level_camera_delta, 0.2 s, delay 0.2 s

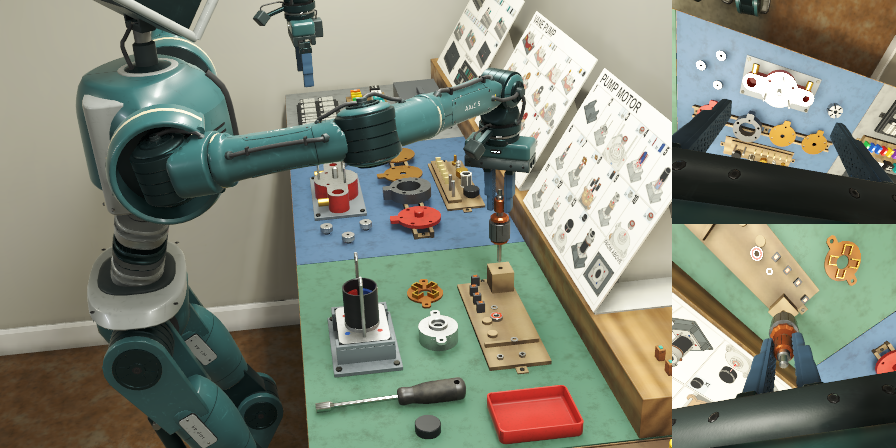R 234 667 1365, 0 100 0, -90 0 44, 19. L -109 543 1815, 0 100 0, -16 0 99, 110. Base. Camera 845, -3 45 89, 100 8 0

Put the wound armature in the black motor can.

R448472470500500500494 L500500500500500500500 B500500500
